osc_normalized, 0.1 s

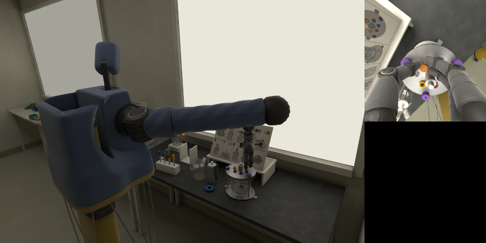R 703 -398 193, 0 0 -100, -78 -62 0, 11, tips 0 -21 177, 15 5 175, -15 20 178. Base. Camera -448 -1109 954, 63 71 -33, 73 -68 -6

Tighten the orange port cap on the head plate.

[0.006, 0.009, 0.005, 0.000, 0.001, 0.276, 0.81, 0.000, 0.000, 0.000, 0.000, 0.000, 0.000, 0.000, -0.013, 0.000, 0.000, 0.000, 0.000]
